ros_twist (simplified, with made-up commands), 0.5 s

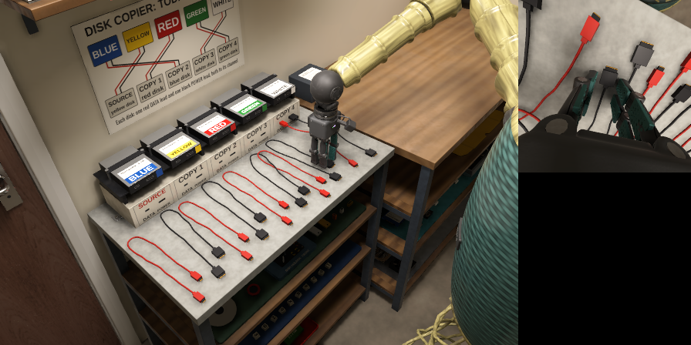R 548 -382 24, 1 1 -100, 34 94 1, 35. Camera 310 626 861, 31 -69 -65, -93 -35 -7

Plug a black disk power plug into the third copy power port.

twist: {linear: {x: 0.001, y: 0.000, z: -0.008}, angular: {x: 0.00, y: 0.00, z: -0.02}}
gripper: {position: 0.000}
